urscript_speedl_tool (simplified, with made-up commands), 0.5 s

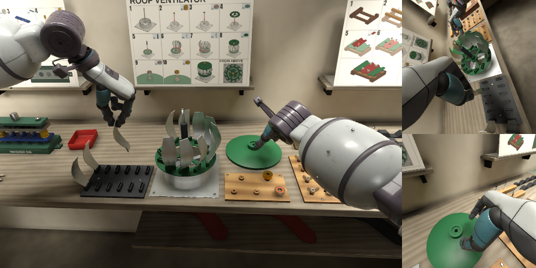R 206 506 724, -35 84 41, 75 0 66, 38, tips 21 18 153, 21 98 154, 8 54 93. L -254 367 638, -27 96 10, -93 -24 -28, 0, tips 21 -51 153, 25 -67 155, 9 -55 83. Base. Camera 574, -2 55 84, 100 3 0

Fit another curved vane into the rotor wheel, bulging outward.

right: speedl(in_tool([0.000, 0.000, 0.000, 0.00, 0.00, 0.00]), a=5)
right: rq_move(173)
right: set_thumb([0.000, 0.000, 0.000])
right: set_index([0.000, 0.000, 0.000])
right: set_middle([0.000, 0.000, 0.000])
left: speedl(in_tool([-0.020, -0.149, -0.019, 0.28, -0.09, -0.15]), a=5)
left: rq_move(255)
left: set_thumb([0.000, 0.000, 0.000])
left: set_index([0.000, 0.000, 0.000])
left: set_middle([0.000, -0.002, -0.003])
set_base([0.000, 0.000, 0.000])
